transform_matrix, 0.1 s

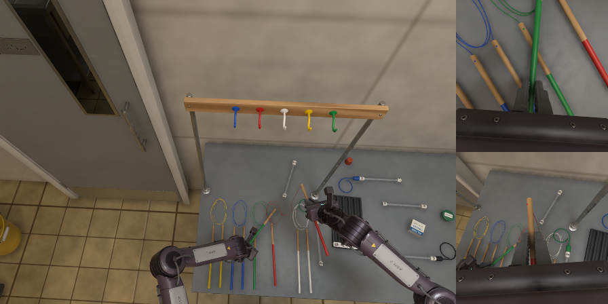R 590 -208 355, 59 21 -78, 24 -97 -9, 9. L 486 18 38, 23 -19 -95, -64 -77 0, 9. Base. Camera 215 118 1533, 45 -2 -89, -3 -100 0
right matrix: 0.770 0.237 0.592 0.590 0.133 -0.968 0.213 -0.208 0.624 -0.085 -0.777 0.355; gripper: 0.009
left matrix: 0.734 -0.638 0.232 0.486 -0.608 -0.770 -0.193 0.018 0.302 0.000 -0.953 0.038; gripper: 0.009
base: 0.000 0.000 0.000

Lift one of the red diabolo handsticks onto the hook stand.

right matrix: 0.770 0.236 0.592 0.590 0.133 -0.968 0.213 -0.207 0.624 -0.085 -0.777 0.355; gripper: 0.000
left matrix: 0.734 -0.638 0.233 0.486 -0.608 -0.770 -0.195 0.018 0.303 0.001 -0.953 0.038; gripper: 0.000
